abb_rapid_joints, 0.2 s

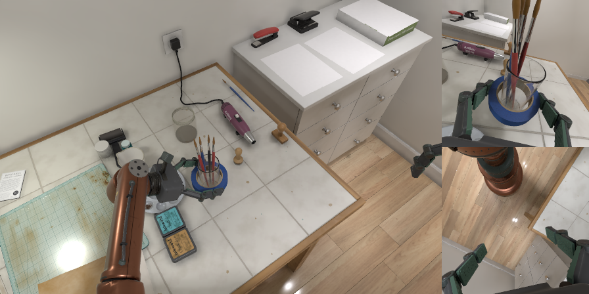R joints 107 39 -75 87 -74 93 -109, 510 23 1057, 0 0 -100, 0 100 0, 138. L joints 2 68 11 78 124 -70 105, 551 572 834, 55 -67 -50, -77 -64 0, 108. Torso joints 338. Camera 92 428 1617, 59 14 -80, 20 -98 -2
T_ROB_R: MoveAbsJ [107.1,39.3,-75.1,87.0,-73.6,93.3,-109.0], vmax, fine, tool0;
T_ROB_R: g_MoveTo 138.0;
T_ROB_L: MoveAbsJ [2.5,67.7,10.8,77.6,123.8,-69.6,105.0], vmax, fine, tool0;
T_ROB_L: g_MoveTo 107.5;
Set_torso [338.0];

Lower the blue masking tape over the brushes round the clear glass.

T_ROB_L: MoveAbsJ [4.1,64.6,8.6,74.3,121.8,-69.7,101.6], vmax, fine, tool0;
T_ROB_L: g_MoveTo 98.1;
